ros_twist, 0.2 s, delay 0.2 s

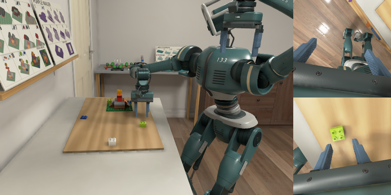R 392 -187 871, 0 0 -100, 84 -55 0, 45. L 325 273 1236, 0 0 -100, 0 -100 0, 110. Base. Camera 1038 750 1310, -56 -78 -29, -82 58 3

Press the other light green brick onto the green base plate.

right_twist: {linear: {x: 0.000, y: 0.004, z: -0.004}, angular: {x: 0.00, y: 0.00, z: 0.00}}
right_gripper: {position: 0.045}
left_twist: {linear: {x: 0.000, y: 0.000, z: 0.000}, angular: {x: 0.00, y: 0.00, z: 0.00}}
left_gripper: {position: 0.110}
cmd_vel: {linear: {x: 0.000, y: 0.000}, angular: {z: 0.00}}
